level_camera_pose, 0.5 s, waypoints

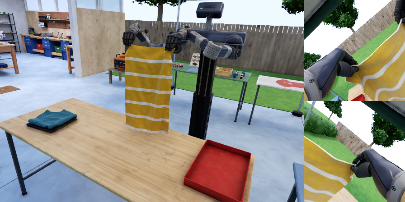R -148 149 1414, -8 83 -55, -14 -55 -82, 0, tips 18 48 121, 20 59 125, 4 45 124, -12 47 122, -28 49 109. L 110 155 1331, -34 83 -43, 52 55 65, 0, tips 15 -40 125, 22 -51 126, 3 -48 125, -13 -47 122, -28 -49 109. Base. Camera 1627, 2 37 93, 100 -4 0
R463537604492583445486445418000t500500500i500500500m500500500r500500500l500500500 L528539583466583457552555565000t500500500i500500500m500500500r500500500l500500500 B500500500

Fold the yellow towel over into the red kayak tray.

R449537611494584446490446417000t503533478i500476489m502490494 L515538594467584457551554567000t506456473i495527485m503513493
